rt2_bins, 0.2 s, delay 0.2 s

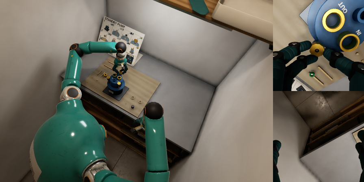R 325 -179 359, 0 0 -100, 0 100 0, 126, tips 0 -75 146, 12 74 147, -12 74 147. L 466 362 182, 0 0 -100, -97 23 0, 12, tips 0 16 144, 12 -20 147, -12 -8 145. Base. Camera 72 -377 1145, 36 45 -82, 87 -49 11

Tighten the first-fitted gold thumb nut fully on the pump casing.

0 128 128 128 128 128 128 0 128 128 128 128 128 128 128 128 128 128 128 128 128 128 128 199 128 129 129 128 128 127 128 119 129 128 128 128
